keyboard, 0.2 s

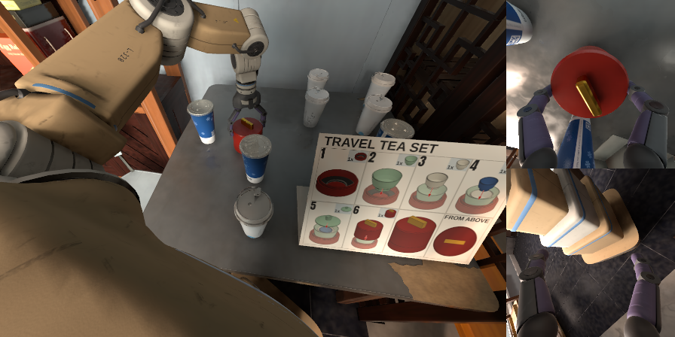R 311 564 -136, -64 75 15, 74 56 37, 126, tips 0 -74 146, 0 74 147. L -21 443 542, 0 100 0, 92 0 40, 104, tips 0 60 146, 0 -61 146. Base. Camera 1286, 0 78 63, 100 0 0

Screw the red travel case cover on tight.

L> f1 e20 x15
